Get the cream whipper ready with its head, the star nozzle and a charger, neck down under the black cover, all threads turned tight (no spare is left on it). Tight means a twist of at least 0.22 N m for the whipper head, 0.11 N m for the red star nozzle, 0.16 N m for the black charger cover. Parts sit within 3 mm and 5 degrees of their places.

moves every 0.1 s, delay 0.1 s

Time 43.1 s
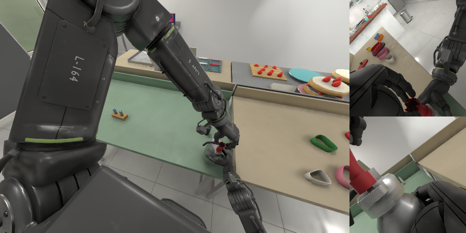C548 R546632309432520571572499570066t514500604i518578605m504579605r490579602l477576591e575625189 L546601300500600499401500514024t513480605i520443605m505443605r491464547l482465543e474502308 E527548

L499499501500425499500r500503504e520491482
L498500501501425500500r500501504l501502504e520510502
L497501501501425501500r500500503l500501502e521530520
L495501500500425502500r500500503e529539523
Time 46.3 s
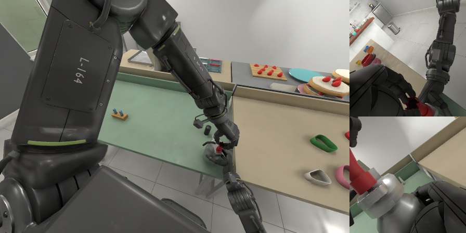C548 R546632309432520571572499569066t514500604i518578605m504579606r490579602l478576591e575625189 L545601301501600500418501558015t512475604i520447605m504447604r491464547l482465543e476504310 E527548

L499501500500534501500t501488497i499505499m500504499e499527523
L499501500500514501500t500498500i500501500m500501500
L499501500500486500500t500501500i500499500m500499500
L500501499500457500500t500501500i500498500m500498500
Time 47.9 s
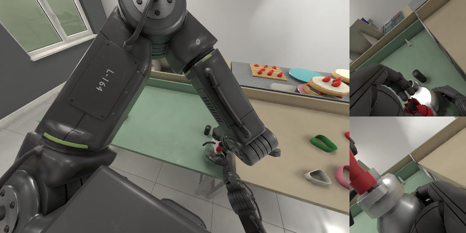C548 R546632309432520571572499569066t514500604i518578605m504579606r490579602l478576591e575625189 L545601301501600499515499401028t513482605i520441605m505441605r491465549l482467545e495513307 E527548

L499499498501452501500r500503504e528494469
L499499499501471501500i500499500m500499500l500500503
Lr500501503
L498500500500497500500
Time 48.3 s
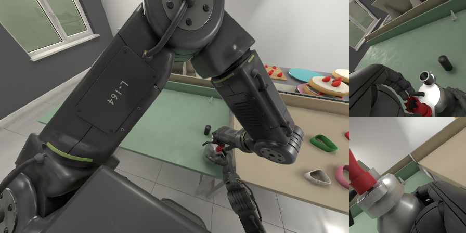C548 R546632309432520571572499569066t514500604i518578605m504579606r490579602l478576591e575625189 L545601301500600500556500417029t513482605i520440605m505440605r491467554l482467549e502511299 E527548

hold
Lr500499501
L499499500t500494500i500504500m500505500
hold
L499499500500503500500t500494500i500504500m500505500
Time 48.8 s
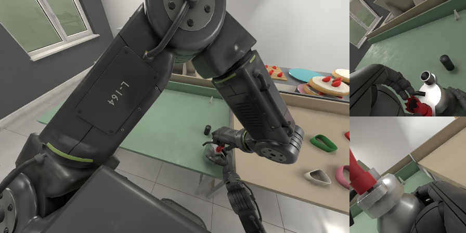C548 R546632309432520571572499569066t514500604i518578605m504579606r490579602l478576591e575625189 L545601301500600500556500417025t513479605i520442605m505442605r492466555l482467550e502511299 E527548

L500500500500509500500t500499500i500504500m500504500
L500500500500523500500t500491497i499503499m500504498e489503514
Rt497551487l502498500 L499500501500543500500t502479492i498508497m500509496r500500498l500500498e476510531
L499500501500560499500t503472488i498512496m499512494l501500498
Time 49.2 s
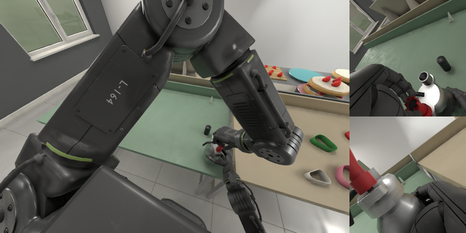C548 R546632309432520571572499569066t514500604i518578605m504579606r490579602l478576591e575625189 L545601301500600500542500409018t513476604i520445605m505445605r492466555l482467550e499512303 E527548

L499500501500570499500t503470486i498514495m499514493r500500497
L499500500500574500500t503467482i498516494m500516492l501499498
L499501500500575500500t503468484i498515495m500514494r500500498e446497525
L499501500500575500500t502470485i499513495m500513494r500500498l500500498e443499523
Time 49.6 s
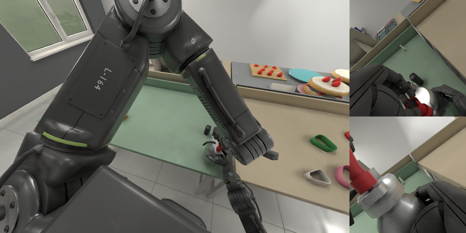C548 R546632309432520571572499569066t514500604i518578605m504579606r490579602l478576591e575625190 L545601301500600500462500407015t514474604i519446604m505447604r492466552l482467547e483512313 E527548

L499501500500575500500t502473487i499512496m499512495r500500498l500500498e446499518
L499501500500574500500t501476490i499509497m501509496r500500498e459494508
L499502499499572500500t500481493i499507498m501507498r500500498l500499498e486477487
L501501500499566498500t499483494i499505498m501506498r500499498
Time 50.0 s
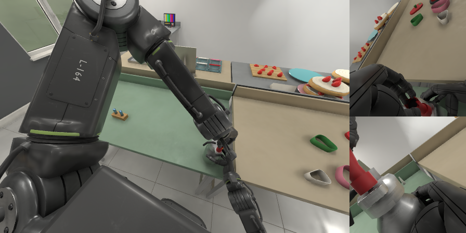C548 R546632309432520570572499570066t513500604i518578605m504579606r490579602l479576591e576625189 L545601301499600500404499471015t514474604i520447604m504447604r492466550l482466545e469509315 E527548

L502500500499553498500t499485495m500505498e528470465
L501500501500540498500t500487496i499504499m500505499r500499499l500499499e521489482
L499501501500531501500t500487496i499503499m500504499r500499499e509504500
L497501502500527501500
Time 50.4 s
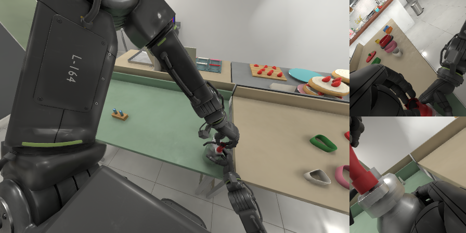C548 R546632309432520570572499570066t513500604i518578605m504579606r490579602l479576591e575625190 L546601301501600500405501532016t512475604i520446604m505447604r492465548l482465543e476502308 E527548

L499501501500526501500r500499500l500500501e505510508
L500501500500530500500r500500501e504515513
L501501499500538500500l501501502e503524520
L500501500500533501500t500493498i500502499m500502499l500501500e499527522
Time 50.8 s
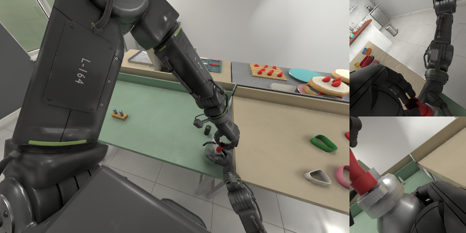C548 R546632309432520571572499570066t513500604i518578605m504579606r490579602l479576591e575625189 L545601301501600500422500562016t513475604i520446604m505447604r492465548l482465544e477506311 E527548

L500501501500512501500t500499500i500501500m500501500r500500499l500500499e492519518
L499501501500483501500t500501500i500499500m500499500e485505509
Rm500485499l500499501 L500501499500455500500t499501500i500498500m500498500
L500500499499437500500t500501500i500497500m500497500
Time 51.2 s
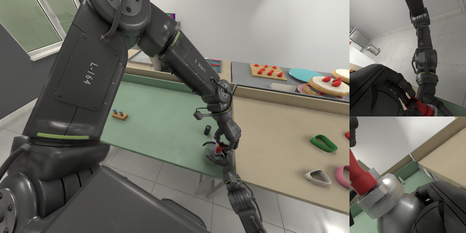C548 R546632309432520571572499570066t513500604i518578605m504579606r490579602l479576591e575625189 L545601301500600500427499569019t513477604i520445604m505446604r492465548l482465543e473509315 E527548

L500500499499428499500t501502500i500497500m500497500
L500499500500425499500m500497500
L500499501500424500500t501501499i499500500e526477465
L499500502501424500500i500501500e525494481
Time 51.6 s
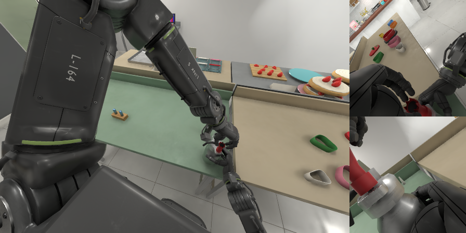C548 R546632309432520571572499570066t513500604i518579605m504579606r490579602l478577591e575625189 L546601300501600499400500493025t513480604i520442604m505443604r492465548l482465543e478499303 E527548

L498501502501424501500e523515504
L496502501500424501500e524534522
L495501500500424502500t501498500e531539521
L496501499499429501500t500501501i500502501m501503501r500501508l501502507e533541517
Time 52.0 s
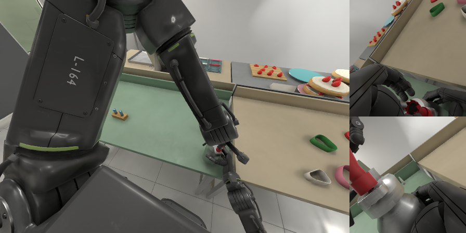C548 R546632309432520571572500569066t513500604i518578605m504579606r490579602l478577591e575625189 L546601301502600500444501417026t513481604i520443604m505442604r492465548l482465543e486506307 E527548

L497500498500438502500t500502501e532532507
L498500498500457501500i500503501m501503501
L498500498500484501500t500495500i500501500m500501500
L499500499500514500500t502480495i499508498m499507497r500500499l500500499e493495501
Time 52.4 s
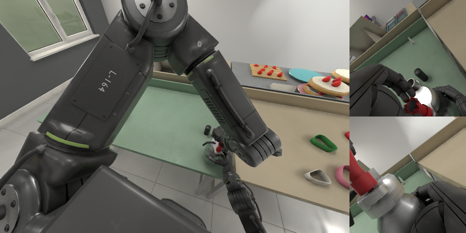C548 R546632309432520571572500569066t513500604i518578605m504579606r490579602l478577591e575625189 L545601301500600500507500400025t513482605i520445605m506445605r492466555l482467550e494515309 E527548

L499500500500542500500t504465486i498515494m499515493r500500497l500500498e476488506
L499500500500561500500t505462479i497520491m499519490e459494519
L499500499500572500500t504465481i497518492m499517491r500500498l501500498e441517539
L499500500500575500500t503466482m500517492r500500498l501500498
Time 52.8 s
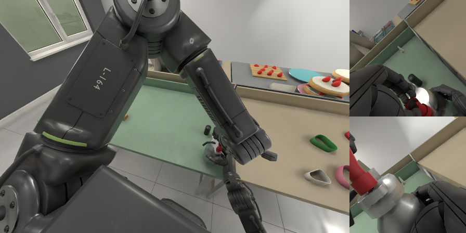C548 R546632309432520571572500569066t513500604i518579605m504579606r490579602l478577591e575625190 L545601301500600500460500408014t514474603i520448604m504447604r492466553l482467548e482513315 E527548

L498501501500575499500t502469485i498516494m501515493r500500498
L498500501500567499500t501472487i499514495m502513494r500500498l500500498
L499501500500552499500t500476490i498511496m499511495r500500498l500500498e472497503
Rt499550487l500497501 L500501500499536499500t499483494i498507498m500508497r500500498
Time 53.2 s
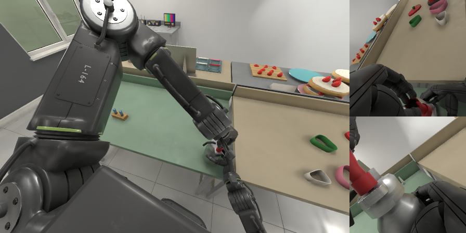C548 R546632309432520571572500569066t513500604i518579605m504579606r490579602l478577591e575625189 L545601301499600500405499469014t514474604i521449604m505447604r492466551l483467546e465518322 E527548

L499501500499527500500t498489497i498504499m500505499r500500498l500499498
L499501500499524500500t497492498i499503499m500503499
L499501500500524500500t497494498i499502499r499499498e514477482
L501501501500525499500m501503499l500499499
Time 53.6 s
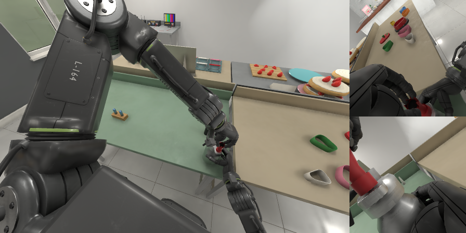C548 R546632309432520571572499569066t513500604i518578605m504579606r490579602l478576591e575625189 L545601301499600500400499504016t513475604i520448605m505446605r492466548l482466544e466511318 E527548

L502501500500532499500t500490497i499505499m500506498
L501501501500540500500t501482494i498508498m500509497r500498500e467589547
L498501502499546500500t502471488i498512496m499512495
L498501502499550500500i498510496r500499500
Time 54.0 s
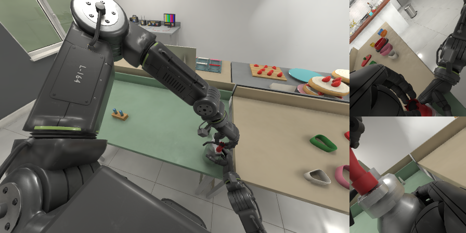C548 R546632309432520571572499570066t513500604i518579605m504579606r490579602l478576591e576625189 L546601301499600501409499542015t513476604i520449604m505448604r492464547l482466543e459532328 E527548

L499501500498547500500t501479493i499508498m500508497
L500501500499525500500t499494498i499503499m501503499
L500501500499501500500t499502500i499500500m501500500e501501500
L500501500500490500500t499503500i500499500m500499500
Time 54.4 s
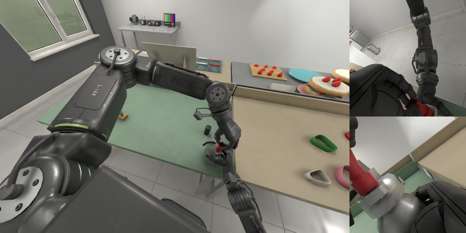C548 R546632309432520571572499569066t513500604i518579605m504579606r490579602l478576591e575625189 L545601301500600500436500577016t514476604i520448605m505448605r492464548l482466543e460543331 E527548

Lt499503500i500499500m500498500
Lt499503500i500498500m500498500
Lt499504500i500497500m500496500
Li500497500
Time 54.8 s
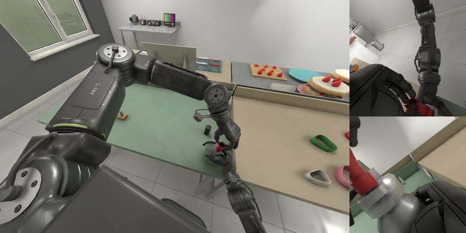C548 R546632309432520571572499569066t513500604i518579605m504579606r490579602l478576591e575625189 L545601301500600500430500571022t513479604i520446605m505445605r492464547l482466543e460542331 E527548

Lt500501500
L499500499500496500500i500497500m500498500r500501502l500500501
L499500500500480500500r500501504l500501503
L499500501500462500500i500498500m501498500r500501503e493458490
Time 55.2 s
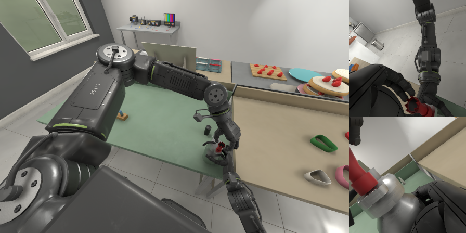C548 R546632309432520571572499569066t513500604i518579605m504579606r490579602l478576591e575625189 L545601301500600500428500569027t513481604i520442605m505442605r492465548l482466543e459540330 E527548

L500499500500452500500i500498500r500502503l500501505
L499498500500454499500r500502503
L498499499499460500500e514448476
L498499498499463500500r500500502e503487494
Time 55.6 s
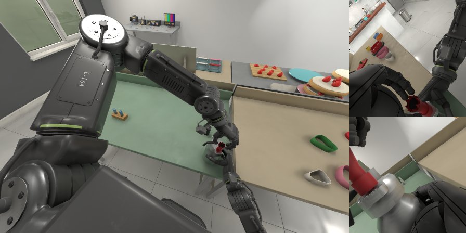C548 R546632309432520571572499569066t513500604i518579605m504579606r490579602l478576591e575625189 L545602301500600501403499524028t513481604i520440605m506440605r492467553l482467549e462519323 E527548

L499500499499459500500l501500501e498520510
L501499501501446499500r500500501
L501498501501434499500r500500501e528517504
L502498500501427498500e549498490
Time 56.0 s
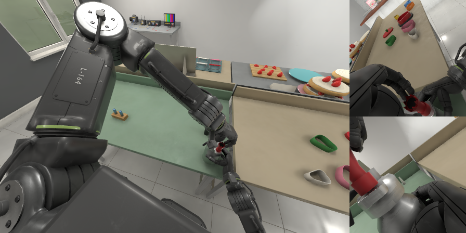C548 R546632309432520571572499569066t513500604i518579605m504579606r490579602l478576591e575625189 L545602301498600499404498471029t513481604i520440605m506440605r492467554l482467550e464525325 E527548

L502498499501425499500r500499501e565477473
L501499499501425500500e573458451
L500499500502429500500t500497500i500503500m500503500e568462446
L499499500502438500500t500496500i500504500
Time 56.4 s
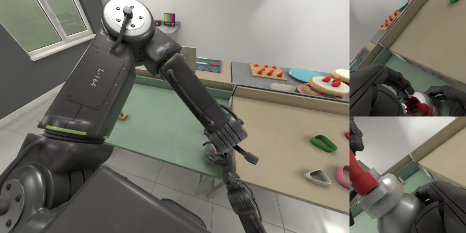C548 R546632309432520571572499569066t513500604i518579605m504579606r490579602l478576591e575625189 L545602301500600498462498408028t513481604i520440605m506440605r492466555l482467550e486514313 E527548

L499499500501455500500m500504500
L498500500500481501500t500501500i500504500m500504500e512506497
L499500500500510501500t500499500i500501500m500500501e497496499
L499500500500539501500t502485496i499506498m499505498r500500499l500500499e479488505
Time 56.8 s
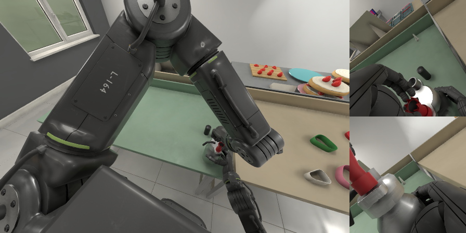C548 R546632309432520571572499569066t513500604i518579605m504579606r490579602l478576591e575625189 L545601302501600500507500400022t512480604i520445605m506445605r492466555l482467550e493514309 E527548

L499500499500560500500t504469488i498513495m499512494r500500497l500500498e460494519
L498500499500571500500t506458476i497519492m499519490e440518541
L498500500500575500500l500500498
L498501501500575500500t503463479i498517493r500500498l501500498
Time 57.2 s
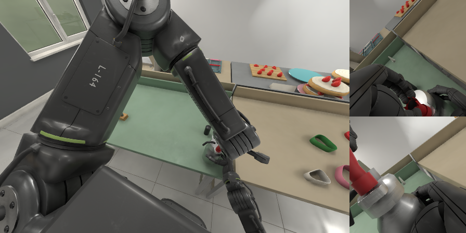C548 R546632309432520571572499569066t513500604i518579605m504579606r490579602l478576591e575625190 L545601301500600500442499418014t515474603i519448604m506447604r492466553l482467548e476516319 E527548

L498501501500569499500i498518493m498518491r500500498
L499501500500554499500t501466481i498516494m498517492r500500498l501500498
L499501500499538499500t500470485i497512495m497514494r500500498l500500498
L499501500499528500500t499477490i498509497m497510496r500500498e500484491
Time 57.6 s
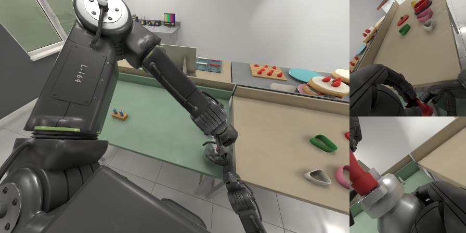C548 R546632309432520571572499569066t513500604i518579605m504579606r490579602l478576591e575625189 L545601301500600500402500480014t515474604i520449604m506447604r492466551l483467546e464517322 E527548

L499501501499525500500t497483494i499505498m500507497r500500498l500500498
L499501501500524500500t496487496i499504499m501505499r500499498e514475481
L501501502501525500500t496489497i499504499m500505499l500499499
L502501501501532500500m500506498
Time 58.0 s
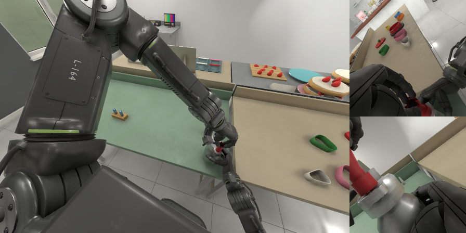C548 R546632309432520571572499569066t513500604i518579605m504579606r490579602l478576591e575625189 L545601301500600500401500511015t514474604i520448604m505446604r492466548l482467544e466510317 E527548

L500501501499540500500t497485495i499506498m500508497r499499499e467590547
L498501502498547500500t498481493i499506498l500499499
L497501503498550500500t498479492i499506498
L499502501499547499500t498483495i499505499m500506498
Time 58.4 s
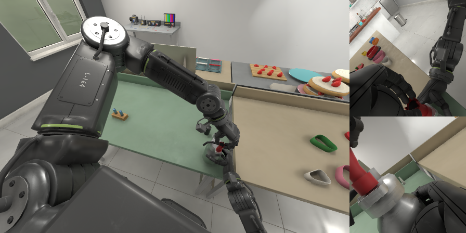C548 R546632309432520571572499569066t513501604i518579605m504579606r490580602l478576591e576625189 L546601301499600501416499554015t514475604i519448604m505447604r491465547l482465543e459538330 E527548

L500502500499525499500t499495499i500502499m500503499l500500501
L500501501499498499500t500502501i500501500m500501500l500501501
L500501501500471500500t500503500i500499500m500499500e489476496
L500501501500454500500t499503500m500499500e491451489
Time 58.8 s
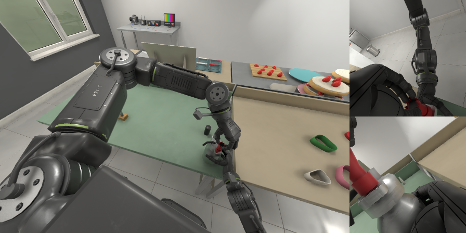C548 R546632309432520571572499569066t513501604i518579605m504579606r490580602l478577591e575625189 L545601301500600500431500572017t515476605i520447604m505445604r491465547l482466543e459542331 E527548

L500501500500449500500t499503500i499498500m500498500e504428478
L500500500500453500500t499504500i499497500m500497500e516424470
L498500499499460500500m500498500e515446475
L498500498499464500500t500502500e504486493
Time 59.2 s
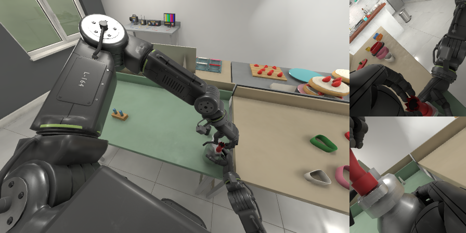C548 R546632309432520571572499569066t513501604i518579605m504579606r490580602l478576591e575625189 L545602301499600501403499524024t514480604i519444605m505443604r491465547l481466544e462519323 E527548

L498500499499461500500e497518509
L500499501500448499500i500501500
L501498501501435499500
L502498500501427498500e547501492
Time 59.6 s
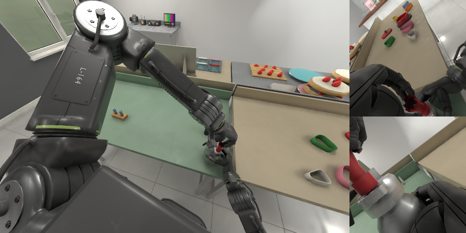C548 R546632309432520571572499569066t513501604i518579605m504579606r490580602l478577591e575625189 L545602301498600499404498473026t514481604i519442605m505442604r491465547l481466544e464525325 E527548

L502498499501425499500e564478474
L501499499501425500500e573458453
L500499500502428500500t499496500i501501501m500502501r500501508l501501507e569459445
L499499500502437500500t499495500i501503501m500503501e553481460
